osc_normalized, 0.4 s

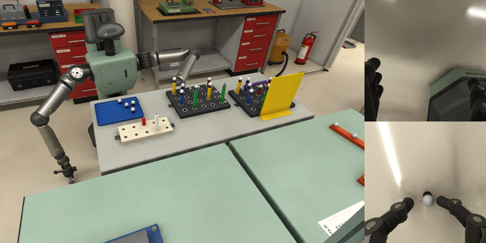R 235 -490 33, -4 0 -100, -98 19 4, 34, tips 0 -27 145, 23 103 129, 0 25 146, -23 103 129. L 413 318 453, 0 0 -100, 0 -100 0, 126, tips 0 76 145, 23 -74 147, 0 -74 147, -23 -74 147. Base. Camera 1519 -323 1540, -64 40 -65, 50 87 4

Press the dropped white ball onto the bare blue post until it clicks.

[-0.031, 0.012, -0.028, 0.009, -0.008, 0.000, 0.65, 0.000, 0.041, -0.003, 0.000, 0.000, 0.000, 0.000, -0.034, 0.000, 0.000, 0.000, 0.000, 0.000, 0.000, 0.000, 0.000, 0.000, 0.000, -1.00, 0.000, 0.000, 0.000, 0.000, 0.000, 0.000, 0.000, 0.000, 0.000, 0.000, 0.000, 0.000, 0.000, 0.000, 0.000]
